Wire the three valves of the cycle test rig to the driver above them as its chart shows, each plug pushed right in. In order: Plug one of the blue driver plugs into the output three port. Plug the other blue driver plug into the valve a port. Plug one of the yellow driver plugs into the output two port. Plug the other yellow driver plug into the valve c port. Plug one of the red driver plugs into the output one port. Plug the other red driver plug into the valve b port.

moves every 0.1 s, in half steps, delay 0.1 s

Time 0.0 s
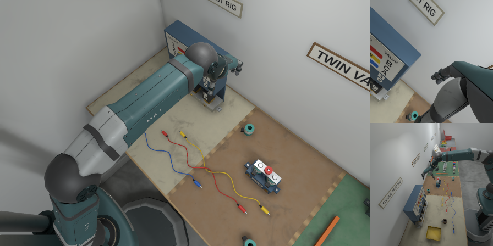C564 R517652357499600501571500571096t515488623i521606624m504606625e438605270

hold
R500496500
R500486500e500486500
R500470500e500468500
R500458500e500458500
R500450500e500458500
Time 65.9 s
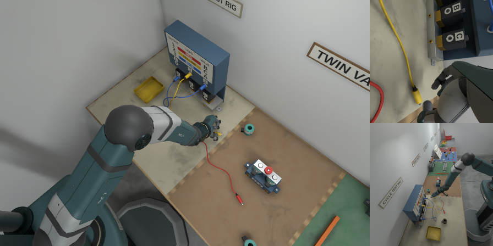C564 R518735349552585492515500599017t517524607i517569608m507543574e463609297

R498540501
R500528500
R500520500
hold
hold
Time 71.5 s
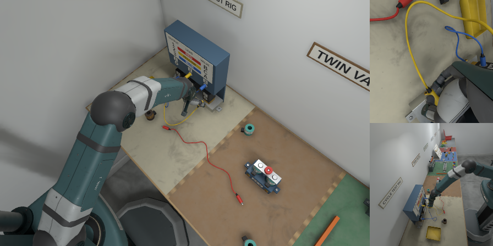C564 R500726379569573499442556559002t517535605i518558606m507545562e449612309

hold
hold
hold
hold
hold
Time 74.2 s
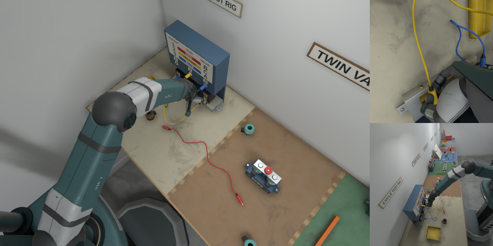C564 R503725384574566509441558556000t520537604i519558606m507546563e450613309

R511494513502500499500
Rt501520487i504480486
R504494507
R497494504
R496494502
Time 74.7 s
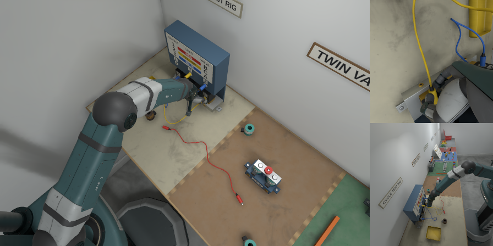C564 R503725384575566510441558556000t519537604i519558606m507546563e450613309

R496496500
hold
hold
R496492502
R497490499
R497488499
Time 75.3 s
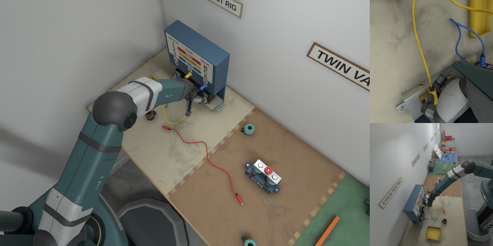C564 R503725384574566510441558556000t519537604i518559607m507546563e449612309

R500488500
R502490504
R503490505
R506490508
R507490510
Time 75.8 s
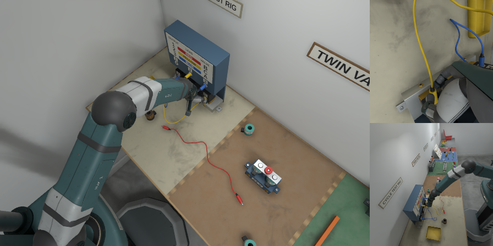C564 R503724384574566510441558556000t519537604i519559607m507546563e449612309

R509490513
R510490515
hold
hold
R505490511
R502492508
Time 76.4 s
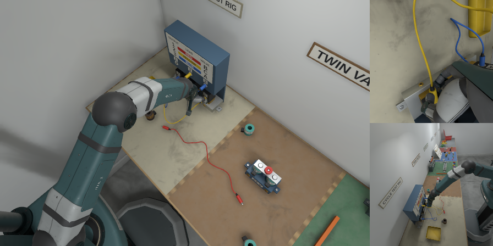C564 R504724384575566510441559555000t519538603i519559607m507546563e450613309

R498494505
R496496502
R496496502
R496496502
hold
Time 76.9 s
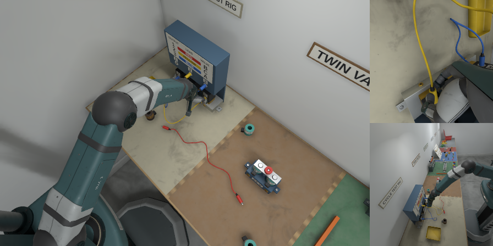C564 R504724384575566510441558556000t519538604i519559607m507546563e450612309

hold
R500500500
hold
hold
hold
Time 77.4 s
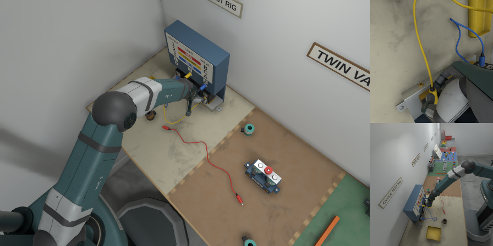C564 R503725384575566510441558556000t519538604i518559607m507546563e450612309

R500500500
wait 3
Rt501514492i503484490
R498496501t500504498i501495498
R496494502t500499500i500501500
Rt500497501i499503500
Rt500495500i499505500
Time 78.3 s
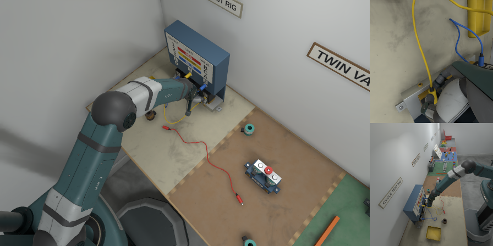C564 R503724384575566510441558556002t519536605i519561608m507546563e449612309

Rt498490501i498509499m500499505
Rt498489502i498509499m500499506
Rt498494501i499505500m500500506
Ri500500501m499500506
Rm499499505
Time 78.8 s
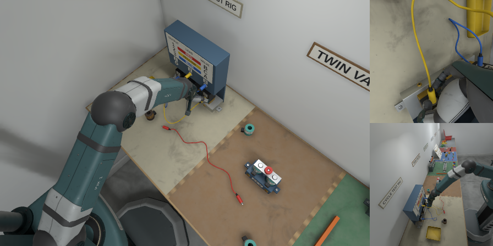C564 R503724384575566510441558556018t517525606i517570607m507545568e449612309

R496498497i500499500m500499504
R488492493
R474486488t500500501
R461480479501498502500m500500501
R449478469
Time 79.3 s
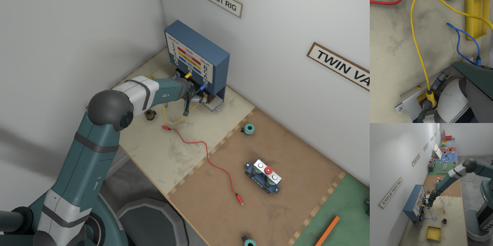C564 R500722383574566510441558556017t517525606i517569608m506544574e448609308

R435476454502500504500
R429478437503502505500
R446484422504512507500
R475492414506522508500
R507500419509530509500
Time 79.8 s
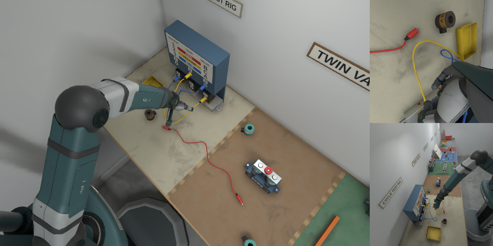C564 R484717369572568510441554559017t517525607i517569608m506544574e440594300

R529504428509534509500
R541506433509536509500
R544508436509536509500
R544506436510536506500
R544506436510536506500
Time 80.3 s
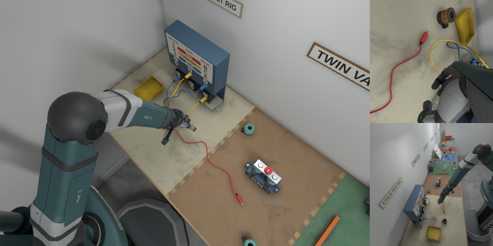C564 R491718347567574493461543581017t517525607i517569608m506544574e445589291

R544506436510536506500
R544506436510536506500
R544506436512534505500
R542508437512534505500
R542506437512536505500
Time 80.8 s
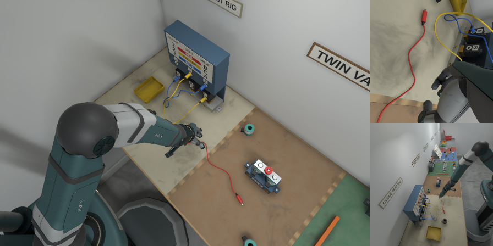C564 R502720330557579480488532594017t517525607i517569608m506544574e452588285

R542506437512536505500
R542506437511534504500
R542506437511534504500
R542506437513536503500
R541506435513536503500
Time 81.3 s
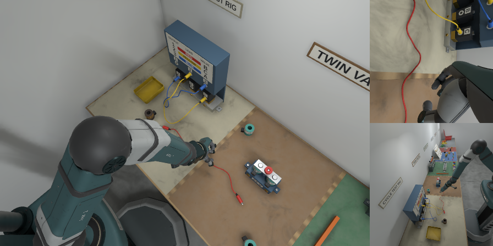C564 R511722315547584473516522596017t517525607i517569608m506544574e458589279

R541506435513534503500
R542506437513534503500
R544506436513536503500
R541506435513536503500
R541506433514534502500
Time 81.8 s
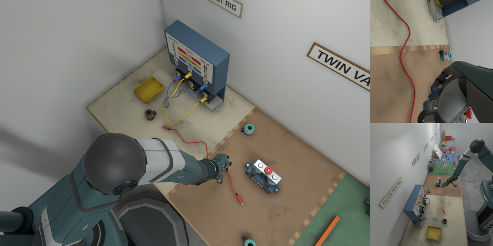C564 R523724296533590470549511586017t517525607i517569608m506544574e466591269

R541506435513534500500
R540506436513532500500
R536506442512530501500
R528504453509522500500
R518502469506514499500
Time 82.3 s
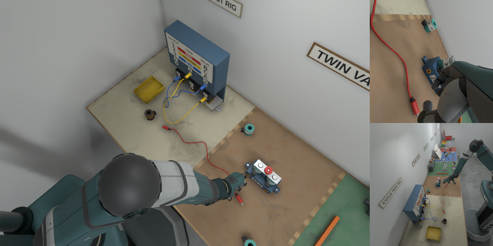C564 R533726281523594473573502569017t517525607i517569608m506544574e471593262

R510502484504508498500
hold
hold
R499500498
hold
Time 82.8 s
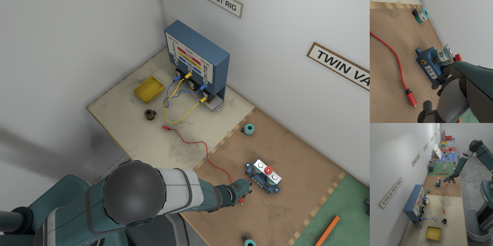C564 R534726278522594474576500565017t517525607i517569608m506544574e472594261

hold
R500508500
R500524500
R501540502
R501550502
